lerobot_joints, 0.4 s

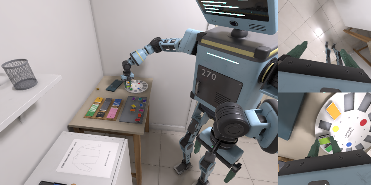R joints 29 81 -52 69 93 -60 80, 294 -679 37, 0 1 -100, -99 10 0, 35. L joints 107 48 -98 97 -83 89 -132, 471 274 288, 0 0 -100, 0 -100 0, 110. Torso joints 519. Base. Camera 819 390 786, -42 -70 -57, -85 53 -3
{"right_j1.pos": 29.3, "right_j2.pos": 81.4, "right_j3.pos": -52.1, "right_j4.pos": 69.4, "right_j5.pos": 93.1, "right_j6.pos": -59.8, "right_j7.pos": 79.7, "right_grip.pos": 32, "left_j1.pos": 107.1, "left_j2.pos": 48.5, "left_j3.pos": -98.1, "left_j4.pos": 96.8, "left_j5.pos": -83.4, "left_j6.pos": 88.8, "left_j7.pos": -132.1, "left_grip.pos": 100, "t1.pos": 518.9, "forward.pos": 0.0, "left.pos": 0.0, "turn_left.pos": 0.0}

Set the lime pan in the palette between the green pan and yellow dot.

{"right_j1.pos": 29.2, "right_j2.pos": 80.1, "right_j3.pos": -52.2, "right_j4.pos": 67.8, "right_j5.pos": 92.7, "right_j6.pos": -59.3, "right_j7.pos": 79.1, "right_grip.pos": 42, "left_j1.pos": 107.1, "left_j2.pos": 48.4, "left_j3.pos": -98.1, "left_j4.pos": 96.8, "left_j5.pos": -83.4, "left_j6.pos": 88.8, "left_j7.pos": -132.1, "left_grip.pos": 100, "t1.pos": 518.9, "forward.pos": -0.1, "left.pos": 0.0, "turn_left.pos": 0.0}
